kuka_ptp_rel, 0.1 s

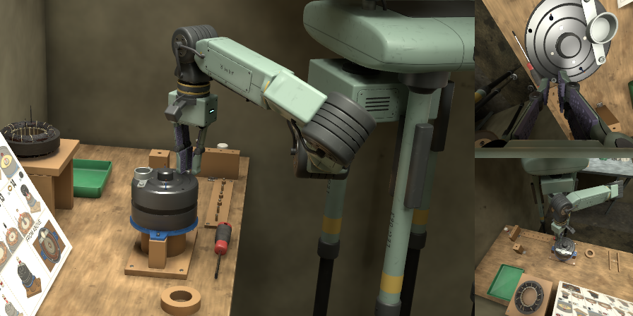R joints -71 114 55 131 50 97 -111, 502 -29 181, 0 0 -100, 66 -75 0, 14. Torso joints 598. Base. Camera 954 1372 768, -34 -87 -36, -94 34 6

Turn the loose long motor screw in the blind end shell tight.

PTP_REL {A1 0.50, A2 -0.62, A3 -0.13, A4 -0.03, A5 0.34, A6 0.60, A7 -2.99}
